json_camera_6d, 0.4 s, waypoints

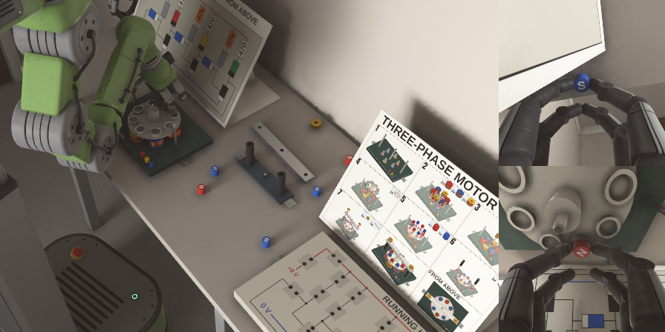R -203 -178 1679, 22 48 85, -66 -57 49, 24, tips 19 -20 147, 18 20 146, -18 17 146, -18 -17 145. L -372 -458 1990, 0 65 76, -91 32 -28, 14, tips 18 14 146, 18 -16 147, -18 -5 143, -18 6 143. Base. Camera 2005, 0 -66 -75
{"right": {"position": [-0.203, -0.178, 1.679], "rotation": [-0.721, 0.666, -0.189, -0.657, -0.572, 0.490], "gripper": 0.024, "thumb": [0.019, -0.020, 0.147], "index": [0.018, 0.020, 0.146], "middle": [-0.018, 0.017, 0.146], "ring": [-0.018, -0.017, 0.145]}, "left": {"position": [-0.372, -0.458, 1.990], "rotation": [0.423, 0.685, -0.593, -0.906, 0.318, -0.278], "gripper": 0.014, "thumb": [0.018, 0.014, 0.146], "index": [0.018, -0.016, 0.147], "middle": [-0.018, -0.005, 0.143], "ring": [-0.018, 0.006, 0.143]}, "base": [0.000, 0.000, 0.000]}

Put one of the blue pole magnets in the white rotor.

{"right": {"position": [-0.202, -0.191, 1.665], "rotation": [-0.721, 0.666, -0.189, -0.657, -0.572, 0.490], "gripper": 0.024, "thumb": [0.019, -0.020, 0.147], "index": [0.018, 0.020, 0.147], "middle": [-0.018, 0.020, 0.146], "ring": [-0.018, -0.020, 0.146]}, "left": {"position": [-0.371, -0.496, 1.946], "rotation": [0.423, 0.685, -0.593, -0.906, 0.319, -0.278], "gripper": 0.000, "thumb": [0.018, 0.003, 0.141], "index": [0.018, 0.001, 0.140], "middle": [-0.018, 0.001, 0.140], "ring": [-0.018, -0.001, 0.140]}, "base": [0.000, 0.000, 0.000]}
